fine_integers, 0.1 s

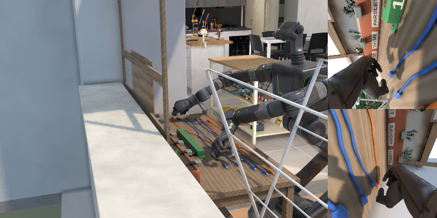R 581 -415 32, 14 -73 -67, 98 20 0, 12, tips 17 28 106, 17 66 108, 7 44 74, -10 40 67, -21 39 60. L 585 323 33, -5 75 -66, -100 -6 1, 12, tips 17 -28 106, 18 -66 108, 6 -44 74, -10 -40 66, -22 -39 60. Base. Camera 1185 1647 685, -23 -93 -27, -97 25 -4
58058,-41509,3232,15252,18641,-6850,1159,1703,2816,10641,1737,6595,10756,652,4356,7435,-972,4027,6652,-2121,3907,6012,58503,32316,3311,-17798,16742,8102,1206,1685,-2772,10609,1755,-6593,10764,633,-4363,7403,-998,-4013,6613,-2175,-3917,5964,0,0,0

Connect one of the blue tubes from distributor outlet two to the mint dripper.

58018,-41540,2274,14493,19054,-6438,1145,1709,2794,10644,1685,6602,10755,644,4367,7398,-972,4001,6607,-2095,3909,6022,58551,32122,2293,-16817,17431,7588,1191,1692,-2686,10611,1730,-6525,10734,629,-4324,7414,-1003,-4047,6598,-2149,-3907,5996,2,-12,-2
